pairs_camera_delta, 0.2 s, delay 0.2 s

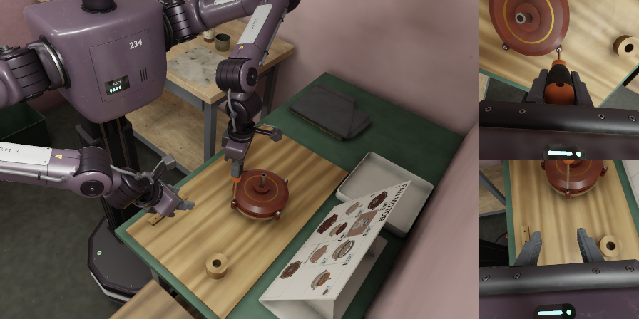R -146 98 882, 41 20 89, 70 56 -45, 52. L -6 22 947, -8 69 72, -29 67 -68, 31. Base. Camera 924, 8 -69 -72

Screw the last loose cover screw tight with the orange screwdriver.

R: position x=+1 y=+0 z=+0 rotation rx=-0.1 ry=+0.0 rz=+0.0 | L: position x=+2 y=+1 z=-1 rotation rx=+0.8 ry=-3.8 rz=-3.5 grip=-31 | base forward=+0 left=+0 turn_left=+0.0
